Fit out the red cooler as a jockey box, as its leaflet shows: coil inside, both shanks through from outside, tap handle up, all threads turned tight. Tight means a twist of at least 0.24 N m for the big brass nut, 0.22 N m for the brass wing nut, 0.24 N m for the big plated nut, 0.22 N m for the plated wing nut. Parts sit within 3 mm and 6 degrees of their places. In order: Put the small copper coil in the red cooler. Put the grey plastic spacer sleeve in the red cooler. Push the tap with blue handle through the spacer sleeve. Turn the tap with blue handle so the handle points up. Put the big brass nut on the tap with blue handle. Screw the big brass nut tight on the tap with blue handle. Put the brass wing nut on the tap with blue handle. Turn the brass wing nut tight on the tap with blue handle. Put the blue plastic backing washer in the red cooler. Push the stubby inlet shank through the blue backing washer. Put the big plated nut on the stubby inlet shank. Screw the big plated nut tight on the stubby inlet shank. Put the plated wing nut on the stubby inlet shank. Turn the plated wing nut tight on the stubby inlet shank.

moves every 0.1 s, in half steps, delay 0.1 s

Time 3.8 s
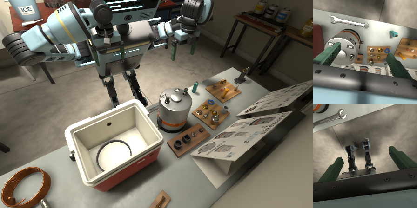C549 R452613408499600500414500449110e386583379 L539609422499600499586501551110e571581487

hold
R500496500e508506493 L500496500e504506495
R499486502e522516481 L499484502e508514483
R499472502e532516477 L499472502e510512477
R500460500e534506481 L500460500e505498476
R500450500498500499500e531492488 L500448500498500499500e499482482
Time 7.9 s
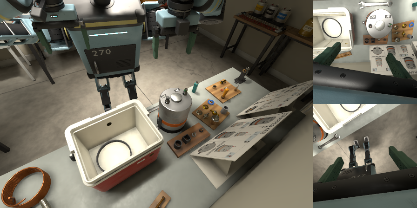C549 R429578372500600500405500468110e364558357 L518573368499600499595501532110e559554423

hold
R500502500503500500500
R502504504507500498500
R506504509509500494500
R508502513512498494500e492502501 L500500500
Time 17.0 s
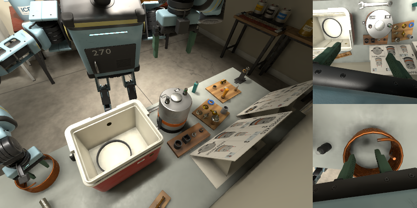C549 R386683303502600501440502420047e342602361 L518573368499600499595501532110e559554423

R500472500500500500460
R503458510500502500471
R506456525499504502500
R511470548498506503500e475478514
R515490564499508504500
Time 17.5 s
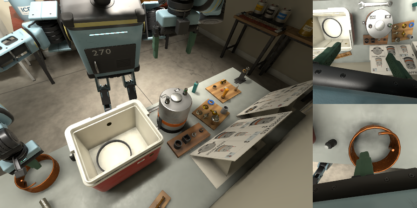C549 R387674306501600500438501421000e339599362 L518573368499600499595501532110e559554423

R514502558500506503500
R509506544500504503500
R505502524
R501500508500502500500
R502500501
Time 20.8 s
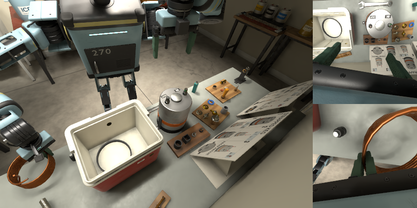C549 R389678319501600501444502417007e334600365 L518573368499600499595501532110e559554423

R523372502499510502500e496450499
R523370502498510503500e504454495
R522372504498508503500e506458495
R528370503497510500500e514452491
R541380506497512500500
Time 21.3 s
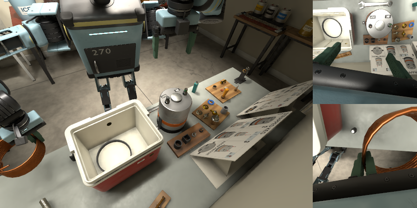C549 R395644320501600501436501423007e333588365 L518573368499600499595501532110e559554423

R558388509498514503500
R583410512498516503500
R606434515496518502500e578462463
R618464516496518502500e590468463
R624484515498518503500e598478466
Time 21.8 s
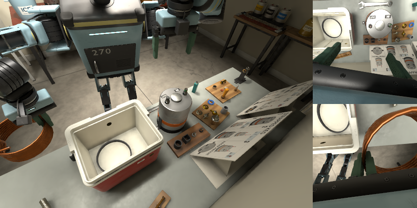C549 R416621323500600501425501434007e346577358 L518573368499600499595501532110e559554423

R627494517499518502500e608488469 L500500500
R625498516497518500500e611492475
R625498516496518502500e614490485
R626502519496520502500e618490493
R624508518496520502500e619496501
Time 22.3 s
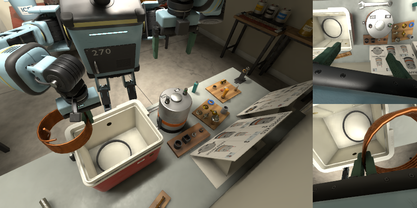C549 R451621327500600501414500449007e375574351 L518573368499600499595501532110e559554423

R618524516499518502500e617506507
R592558511499514502500e591526508
R560590507496510502500e561542505
R529612502e529554502
R506618499e511560498
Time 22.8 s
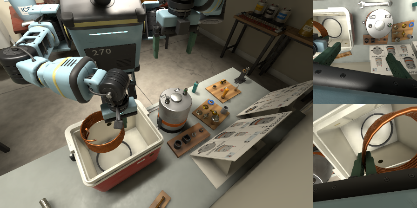C549 R476636330500600500408500461007e401579352 L518573368499600499595501532110e559554423

R495598496e503550500
R494568498e504534501
R496534499e504516501
Re504504501
hold
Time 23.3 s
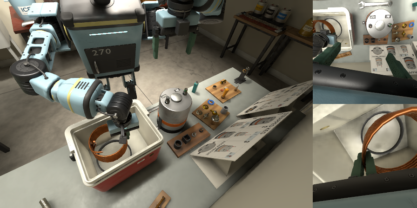C549 R476656330500600500408500461007e403591352 L518574368499600499595501532110e559554423

hold
hold
R498496499499500504500
R500514500
R500544500
R502568501
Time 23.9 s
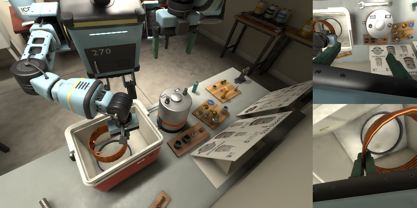C549 R476657330499600500408499461007e403592352 L518573368499600499595501532110e559554423

R503574500e514538508
R501572498e516536509
R501570498500500503500e516536512
R501554498e513528512
R500526500e508512506
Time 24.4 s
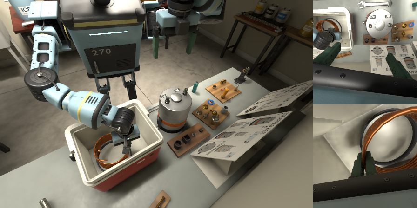C549 R476677330499600500408500461007e406603354 L518573368499600499595501532110e559554423

R500500500e502498501
Re500496500
hold
hold
R498508499
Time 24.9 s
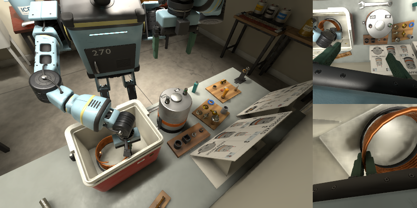C549 R476681330499600501408500461007e407605354 L518573368499600499595501532110e559554423

R498518499
R500522500
R500516500
R499508502
hold
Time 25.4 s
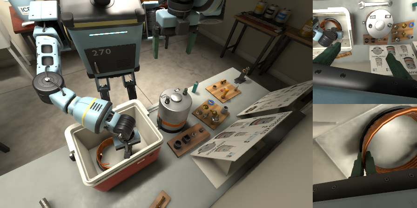C549 R476686330499600501408500461007e408608355 L518573368499600499595501532110e559554423

hold
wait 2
L498502499499500502500
L494504498498500506500
L488504496498500509500
L485506494497500510500e505504504
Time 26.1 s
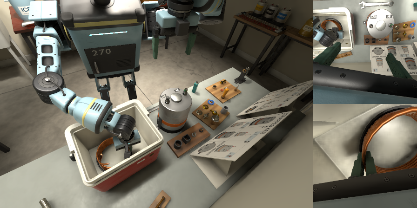C549 R476686330499600500408500461007e408608355 L517574367497600499595503532110e560555423

L483508492495500514500e506502505
L480508493492498517500e511506508
L477508490493498520500e513510510
L473508490493498522500e511508508
L468508489494496525500e512514507
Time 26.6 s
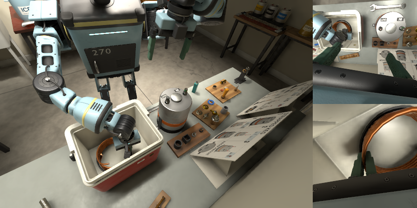C549 R476686330499600500408500461007e408608355 L512576365483598494593518532110e562556424

L467504488492496527500e514516508
L464502488492494531500e514514508
L462498487492494534500e516512515
L462498487492492537500e518518513
L461490486491490538500e518520513
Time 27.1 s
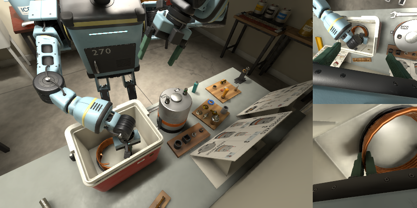C549 R476686330499600501408500461007e408607356 L503577362458590486583544534110e566560427

L461484486492488541500e519522514
L464478485493488542500e518520516
L469474484494486545500e518522516
L473468482495484546500e520524520
L479466482496482549500e518524519
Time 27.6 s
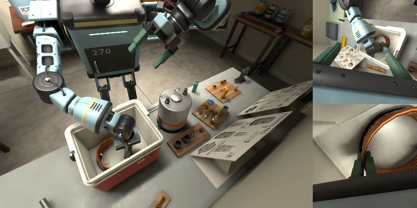C549 R476686330499600500408500461007e408608355 L493572358430567475556573538110e570565431

L486460479497478550500e519524522
L496454479499476552500e519524524
L505454476499476552500e520524527
L518454473500474553500e518524526
L529454472502470554500e518526529
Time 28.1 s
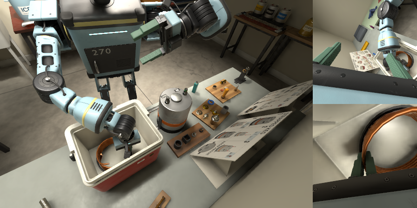C549 R476686330499600500408499461007e408607356 L490561352414529458508590544110e576572437

L540456473502468554500e519528532
L553460472504466555500e516524529
L564466471505466554500e516524532
L576476472508464553500e513522530
L586484475509462552500
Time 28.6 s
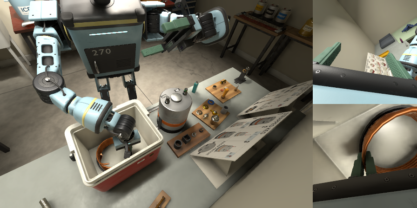C549 R476686330499600500408499461007e408608355 L503550344426489433452578541110e580578445

L594494478509460552500
L602506481510458550500
L610518487511458548500e511520536
L611528495512456547500e511524536
L612540504515456544500
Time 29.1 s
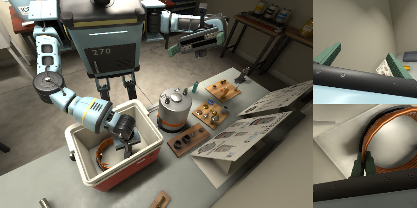C549 R476686330499600500408499461007e408607355 L529550339466470411411541520110e583583454

L613548512514456541500
L612558521514454541500
L607566530514454538500
L601570538516454535500
L595572546519454532500
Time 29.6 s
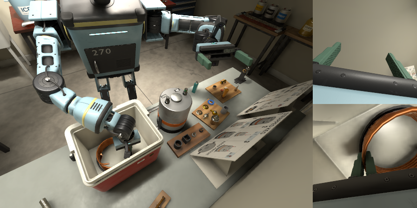C549 R476686330499600500408499461007e408608355 L559564343516480403402502483110e585587464

L588576556518454529500
L578576563517456528500
L571576568516456525500
L565572573519458522500
L555568576518460519500
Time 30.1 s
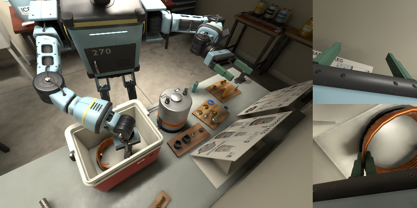C549 R476686330499600500408499461007e408608355 L582584358557505418419483443110e586589472

L547562578518462516500
L537558578518464516500
L531552578518466513500
L527544575516468512500
L522540571516470509500
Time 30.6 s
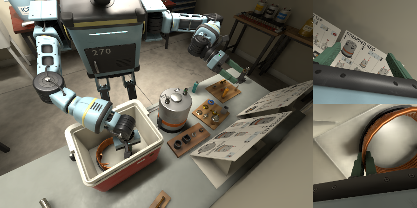C549 R476686330499600500408499461007e408608355 L594601380579527444446485417110e585590479

L517534568514474508500
L513530562514476505500
L508524556514478505500
L506520549512480504500
L505514544509484504500
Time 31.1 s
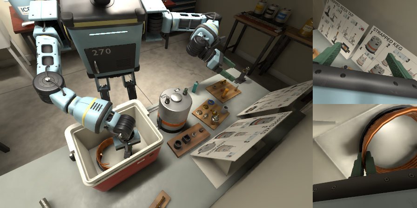C549 R476686330499600500408499461007e408608355 L598610398587538469469494405110e585590484

L504512535508488503500
L501510528506490502500
L500506520504492501500
L502504511
L501502506502498501500
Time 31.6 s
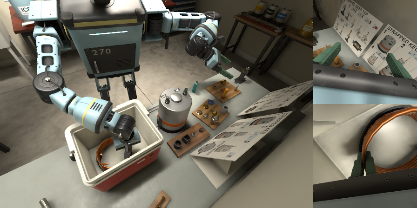C549 R476686330499600500408499461007e408608355 L599613407589542481480500402110e584590486

hold
hold
R499502502 L500524500500500500460
R499506502500500500515 L500552500500500500460
L501582498500500500460
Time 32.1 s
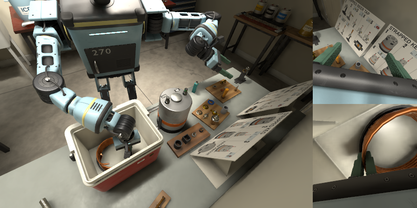C549 R476686330499600500408499461007e408608355 L599615407589543482480500402100e584590486

R500502500 L501604498
R500482500 L500614500
R500460500 L499614502
R500434500e491458488 L499614502
R500416500e490448487 L500614500
